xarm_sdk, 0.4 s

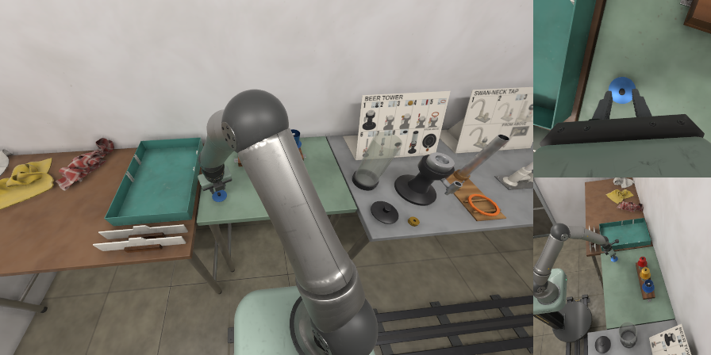R 530 294 60, 24 10 -97, 37 -93 0, 35. Base. Camera 10 143 725, 64 -6 -76, -9 -100 0
arm.set_servo_cartesian([529.9, 293.8, 60.1, -179.8, -15.2, 21.6])
arm.set_gripper_position(274)
base.move(0.0, 0.0, 0.0)

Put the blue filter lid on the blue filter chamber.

arm.set_servo_cartesian([529.9, 295.2, 38.8, -179.8, -15.2, 21.6])
base.move(0.0, -0.1, 0.0)
